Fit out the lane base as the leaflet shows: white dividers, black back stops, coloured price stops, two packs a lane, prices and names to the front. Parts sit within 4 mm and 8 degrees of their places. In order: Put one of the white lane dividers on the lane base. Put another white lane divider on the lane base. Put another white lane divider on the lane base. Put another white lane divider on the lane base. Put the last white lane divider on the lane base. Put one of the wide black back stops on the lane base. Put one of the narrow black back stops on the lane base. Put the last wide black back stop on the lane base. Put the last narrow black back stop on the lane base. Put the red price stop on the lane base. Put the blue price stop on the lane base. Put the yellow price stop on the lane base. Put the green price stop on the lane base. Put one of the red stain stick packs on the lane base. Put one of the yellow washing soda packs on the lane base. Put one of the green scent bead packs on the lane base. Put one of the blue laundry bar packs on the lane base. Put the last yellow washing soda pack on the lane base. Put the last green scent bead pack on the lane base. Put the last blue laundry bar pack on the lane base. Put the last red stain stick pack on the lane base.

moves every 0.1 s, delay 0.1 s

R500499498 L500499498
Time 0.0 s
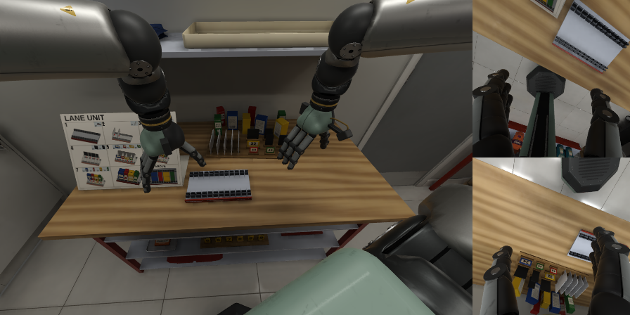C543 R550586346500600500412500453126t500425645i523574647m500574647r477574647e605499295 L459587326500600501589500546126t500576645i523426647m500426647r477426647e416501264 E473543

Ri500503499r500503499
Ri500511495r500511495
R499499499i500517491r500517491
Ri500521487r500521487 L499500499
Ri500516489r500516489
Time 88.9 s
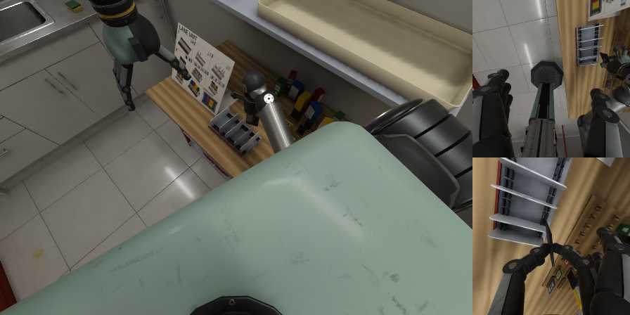C566 R516665374507598516534482592000t500491644i523578645m500507646r477578645e546632284 L452578329500600501585500552126t500576645i523426647m500426647r477426647e415492264 E469566

R486504502500498501500
R494502499500499501500
hold
R500499499
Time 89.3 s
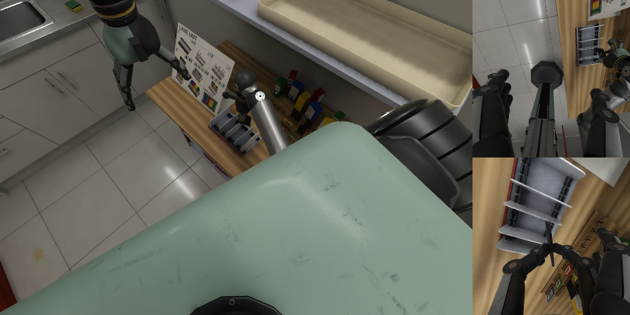C566 R511667375505599516531484594000t500491644i523578645m500507646r477578645e544631286 L452578329500600501585500552126t500576645i523426647m500426647r477426647e414492264 E469566

hold
R500499499
R500499498500498500500
R500499498500495500500
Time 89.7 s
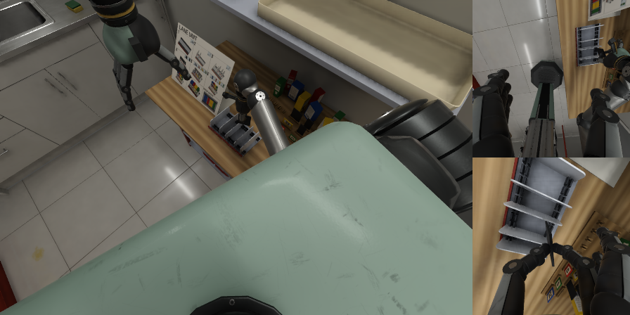C566 R511667375505599516530484594000t500491644i523578645m500507646r477578645e544631286 L452578329500600501585500552126t500576645i523426647m500426647r477426647e414492264 E469566

R501500497499491500500
R501502497499489500500
R500505497500492500500
R500507498500496500500
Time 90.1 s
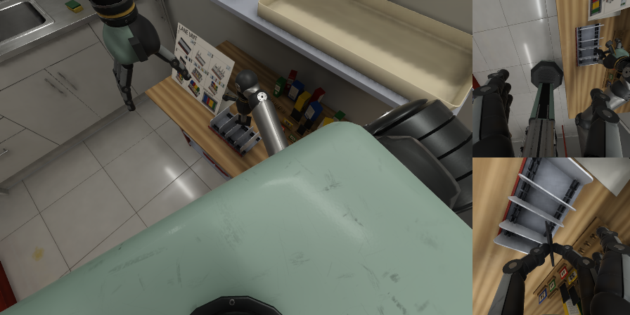C566 R511668374503599515518485597000t500491644i523578645m500507646r477578645e542632284 L452578329500600501585500552126t500576645i523426647m500426647r477426647e414492264 E469566

R501508500500501500500
R502508501500507500500
R503507502500512500500
R503506502500516500500
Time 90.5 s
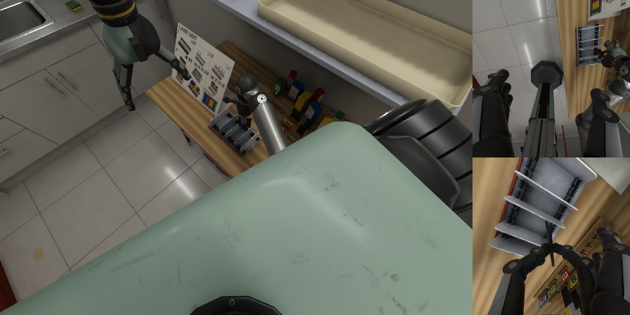C566 R512672375504599514526485595000t500491644i523578645m500507646r477578645e544632285 L452578329500600501585500552126t500576645i523426647m500426647r477426647e414492264 E469566

R502505502500518500500
R502505502500518500500
R502504502500518500500
R501505502500518500500
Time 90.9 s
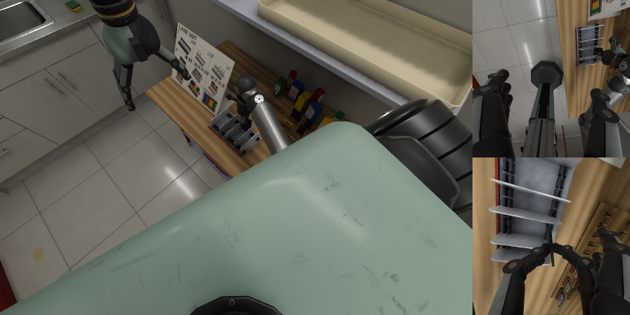C566 R513675377508599513551485585000t500491644i523578645m500507646r477578645e546631288 L452578329500600501585500552126t500576645i523426647m500426647r477426647e414492264 E469566

R501505502500517500500
R501505501500515500500
R501505500500511500500
R501505500501507499500
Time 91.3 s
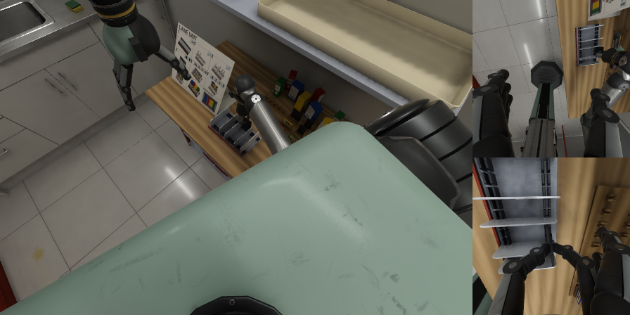C566 R514678378510599510568486572000t500491644i523578645m500507646r477578645e547630290 L452578329500600501585500552126t500576645i523426647m500426647r477426647e414492264 E469566

R500503500
R500500499
hold
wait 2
R500501498
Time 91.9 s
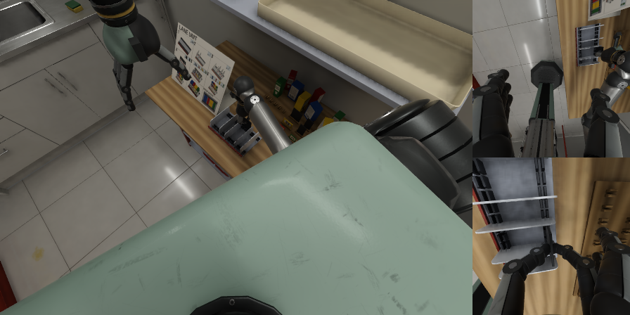C566 R514678378511599511570484570000t500491644i523578645m500507646r477578645e548630291 L452578329500600501585500552126t500576645i523426647m500426647r477426647e414492264 E469566

R500503499
R499504499
R499503499
R500504498
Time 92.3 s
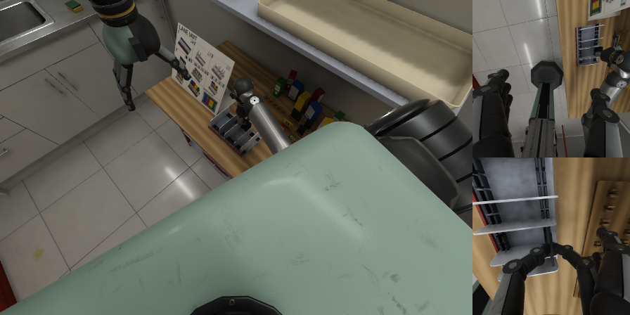C566 R514680378511599511570484570000t500491644i523578645m500507646r477578645e548630291 L452578329500600501585500552126t500576645i523426647m500426647r477426647e414492264 E469566

R500504498
R500504499
R500504499
R500504499
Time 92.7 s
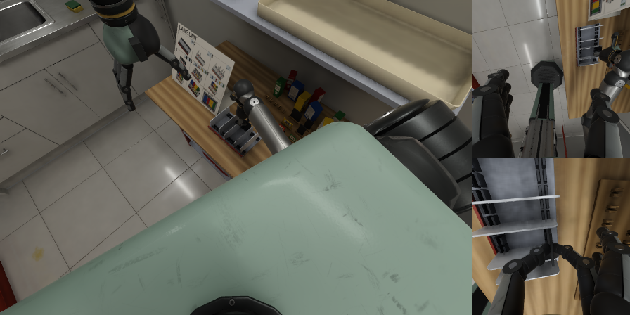C566 R514683378511599511570484570000t500491644i523578645m500507646r477578645e548630290 L452578329500600501585500552126t500576645i523426647m500426647r477426647e414492264 E469566

R499503498
hold
R500499499
hold
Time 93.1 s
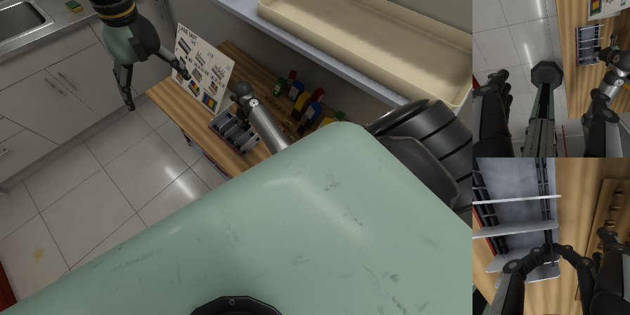C566 R514684378511599511570484570000t500491644i523578645m500507646r477578645e548630290 L452578329500600501585500552126t500576645i523426647m500426647r477426647e414492264 E469566

hold
Rt500507497m500488495
Rt500503499m500496499
Rt500499500m500501500
hold
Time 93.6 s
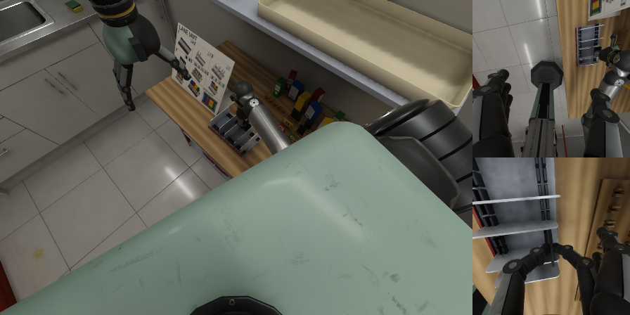C566 R514684378511599511570484570000t500491644i523578645m500508647r477578645e548630290 L452578329500600501585500552126t500576645i523426647m500426647r477426647e414492264 E469566

Rt500499500m500500499
R500498499t500499500m500500499
Rt500497500m500502500
R500496499t500494500i500508496m500506500r500508496
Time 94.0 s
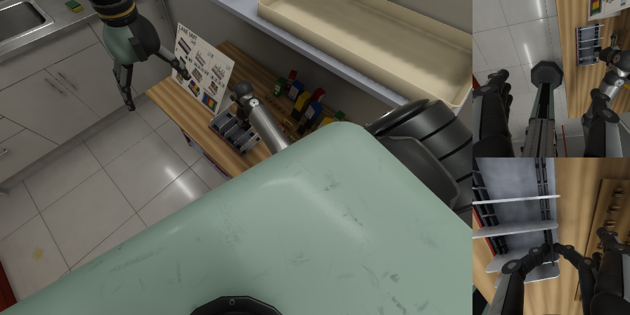C566 R514683378511599511570484570004t500489645i523578645m500510646r477578645e548630290 L452578329500600501585500552126t500576645i523426647m500426647r477426647e414492264 E469566

R500491498i500514492m500505500r500514492
R500485498500501500500t500499500i500514492m500501500r500516491
R503483499500504501500t500498500i500513492m500502500r500515490
R507483500500508502500i500510493m500501500r500511491
